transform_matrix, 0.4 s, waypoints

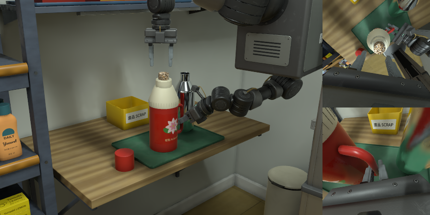R 500 -49 82, 78 25 -58, 30 -95 0, 13. L 499 58 341, 0 0 -100, -81 -59 0, 56. Base. Camera -328 975 588, 63 -70 -32, -74 -67 0
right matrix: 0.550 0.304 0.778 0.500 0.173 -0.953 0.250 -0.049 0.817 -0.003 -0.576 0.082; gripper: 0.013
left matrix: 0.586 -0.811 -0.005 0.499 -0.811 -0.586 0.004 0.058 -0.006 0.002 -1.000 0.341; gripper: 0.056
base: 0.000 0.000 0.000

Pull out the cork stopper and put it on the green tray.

right matrix: 0.548 0.305 0.779 0.501 0.174 -0.952 0.250 -0.049 0.818 -0.001 -0.575 0.082; gripper: 0.000
left matrix: 0.585 -0.811 -0.003 0.498 -0.811 -0.585 0.000 0.043 -0.001 0.002 -1.000 0.341
